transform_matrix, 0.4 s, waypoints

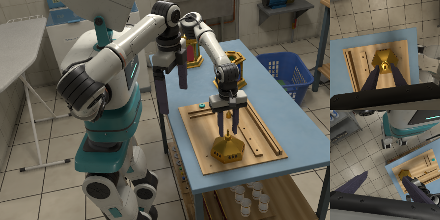R 320 -220 403, 0 0 -100, 32 95 0, 128. L 485 -37 115, 0 0 -100, -96 -29 0, 42. Base. Camera 453 -1087 982, -15 80 -58, 99 11 -10
right matrix: -0.946 0.324 -0.004 0.320 0.324 0.946 0.001 -0.220 0.004 0.000 -1.000 0.403; gripper: 0.128
left matrix: 0.290 -0.957 -0.003 0.485 -0.957 -0.290 -0.005 -0.037 0.004 0.004 -1.000 0.115; gripper: 0.042
base: 0.000 0.000 0.000

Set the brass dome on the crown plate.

left matrix: 0.290 -0.957 -0.001 0.485 -0.957 -0.290 -0.005 -0.037 0.005 0.002 -1.000 0.093
